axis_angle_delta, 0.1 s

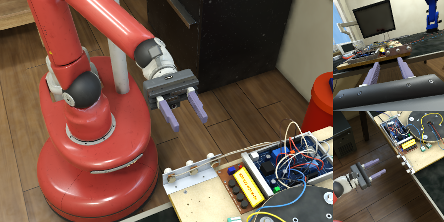R 483 151 61, 100 -3 0, -3 -100 0, 50. Camera 933 -82 655, -62 25 -75, 40 92 -2

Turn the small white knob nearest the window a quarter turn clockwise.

done
